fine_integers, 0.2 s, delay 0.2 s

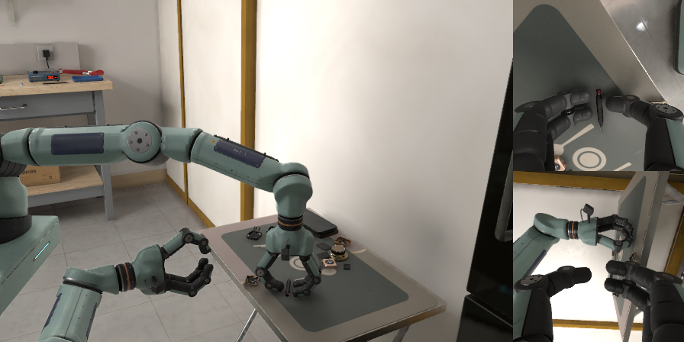R 609 59 113, 89 46 0, 0 0 -100, 20, tips 0 -22 159, 15 20 160, -15 20 160. L 799 85 8, 1 0 -100, -99 15 -1, 20, tips 0 22 159, 15 -20 160, -15 -20 160. Camera 708 -881 668, 1 94 -34, 100 0 2
60882,5902,11341,-13965,8506,-8494,1999,0,-2221,15871,1517,2029,15988,-1517,2029,15988,79918,8459,765,-20450,23716,-148,2019,0,2226,15861,1517,-2045,16049,-1517,-2041,16003

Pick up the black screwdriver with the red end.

60866,5913,11362,-13963,8501,-8497,2024,0,-2217,15881,1517,2099,16006,-1517,2099,16006,79984,8513,384,-20448,23705,-155,2018,0,2182,15858,1517,-1993,16040,-1517,-1990,15994
